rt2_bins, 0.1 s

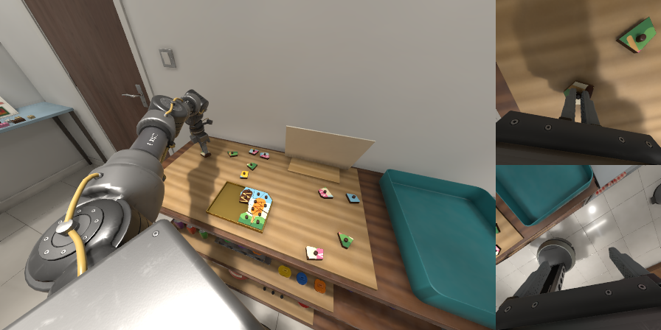R 421 -425 321, 0 0 -100, 0 -100 0, 110. L 528 719 55, 12 -2 -99, -14 -99 0, 10. Base. Head 41 39. Camera 116 56 567, 59 50 -64, 65 -76 0

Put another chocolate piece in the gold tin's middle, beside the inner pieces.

0 128 128 128 128 128 128 0 126 121 132 129 129 142 236 128 128 128 128 128
